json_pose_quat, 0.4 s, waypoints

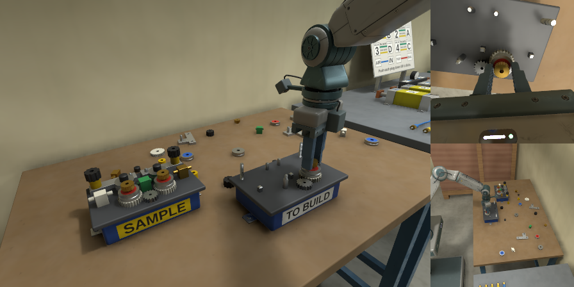R 565 250 102, 0 0 -100, 23 -97 0, 30. Base. Camera 269 639 359, 80 -43 -42, -49 -87 -5
{"arm": {"position": [0.565, 0.250, 0.102], "rotation": [0.002, -0.993, -0.116, 0.000], "gripper": 0.030}, "base": [0.000, 0.000, 0.000]}

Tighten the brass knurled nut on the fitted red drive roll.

{"arm": {"position": [0.565, 0.250, 0.101], "rotation": [0.002, -0.944, -0.330, 0.000]}}
